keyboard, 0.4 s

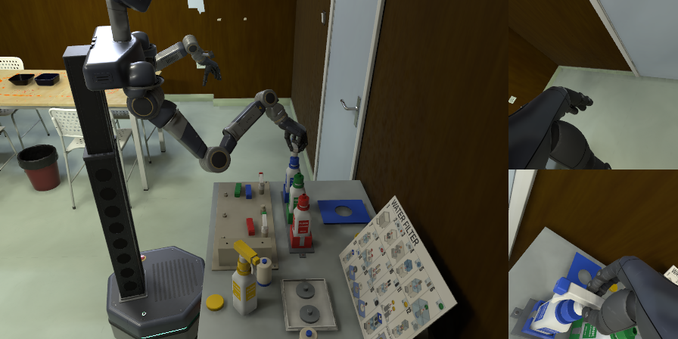R 164 741 1338, 3 100 -4, 99 -3 -10, 10, tips 14 34 124, 23 57 125, 6 61 126, -10 43 56, -22 42 51. L -218 673 1932, 0 100 0, -59 0 -81, 96, tips 15 12 123, 21 -106 124, 4 -106 125, -13 -107 122, -28 -104 102. Base. Camera 986, 0 53 85, 100 0 0

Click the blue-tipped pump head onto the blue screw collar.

R> a2 f25 x10 thumb 1 4 -2 middle 0 -3 -1 L> a1
